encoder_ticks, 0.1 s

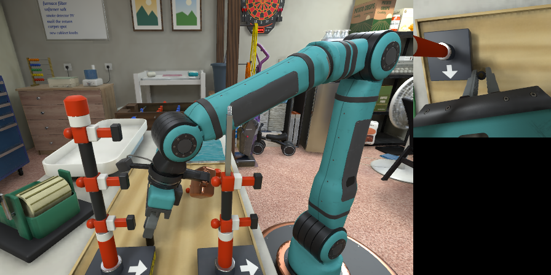R joints -13 -8 117 -5 52 -165, 622 110 60, 33 0 -95, 0 -100 0, 18. Camera 572 512 417, -19 -92 -35, -98 20 -1
1904,1962,3383,1990,2634,174,18

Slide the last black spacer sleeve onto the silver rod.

1905,1962,3383,1990,2635,173,10
